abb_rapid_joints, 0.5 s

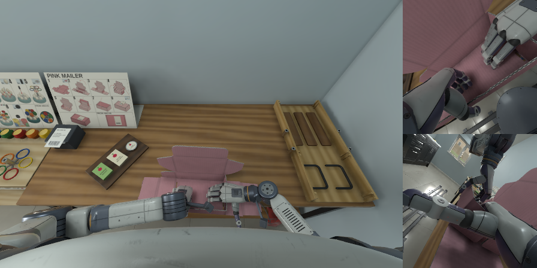R joints -13 25 -22 93 90 -58 -98, 296 -70 777, 5 47 -88, 5 88 47, 69, tips 122 1 31, 21 84 125, 3 86 125, -12 85 122, -28 89 109. L joints 19 33 -80 119 4 -84 77, 271 58 805, -28 2 -96, -96 9 28, 50, tips 15 -13 125, 21 -79 125, 4 -78 125, -12 -73 121, -28 -75 109. Torso joints 824. Base. Head 0 54. Camera 121 -1 1525, 58 0 -81, 0 -100 0
T_ROB_R: MoveAbsJ [-12.9,25.1,-22.1,93.4,89.8,-58.5,-98.0], vmax, fine, tool0;
T_ROB_R: g_MoveTo 69.4;
T_ROB_R: Set_thumb [121.8,0.6,31.1];
T_ROB_R: Set_index [20.5,84.4,125.5];
T_ROB_R: Set_middle [3.5,85.7,124.7];
T_ROB_R: Set_ring [-12.4,85.0,121.9];
T_ROB_R: Set_little [-27.8,88.8,108.9];
T_ROB_L: MoveAbsJ [18.7,32.9,-80.3,118.6,3.9,-83.6,76.6], vmax, fine, tool0;
T_ROB_L: g_MoveTo 50.2;
T_ROB_L: Set_thumb [14.9,-13.3,124.7];
T_ROB_L: Set_index [21.3,-79.0,124.5];
T_ROB_L: Set_middle [4.3,-77.9,124.8];
T_ROB_L: Set_ring [-12.0,-72.6,121.1];
T_ROB_L: Set_little [-27.5,-74.6,109.5];
Set_torso [823.9];
Set_base [0.0,0.0,0.0];
Set_head [-0.1,54.5];

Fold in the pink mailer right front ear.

T_ROB_R: MoveAbsJ [-12.6,24.9,-22.5,92.4,89.6,-58.9,-97.7], vmax, fine, tool0;
T_ROB_R: g_MoveTo 65.9;
T_ROB_R: Set_thumb [121.7,0.5,31.0];
T_ROB_R: Set_index [23.0,83.5,124.5];
T_ROB_R: Set_middle [5.5,78.6,126.2];
T_ROB_R: Set_little [-27.7,90.1,109.1];
T_ROB_L: MoveAbsJ [17.1,33.3,-81.7,118.2,-0.6,-82.7,78.0], vmax, fine, tool0;
T_ROB_L: g_MoveTo 51.4;
T_ROB_L: Set_thumb [14.9,-12.3,124.7];
T_ROB_L: Set_index [21.3,-80.0,125.5];
T_ROB_L: Set_middle [4.3,-79.9,125.8];
T_ROB_L: Set_ring [-13.0,-76.6,122.1];
T_ROB_L: Set_little [-27.5,-77.6,109.5];
Set_torso [822.6];
Set_base [0.0,0.1,0.0];
Set_head [-0.2,54.4];
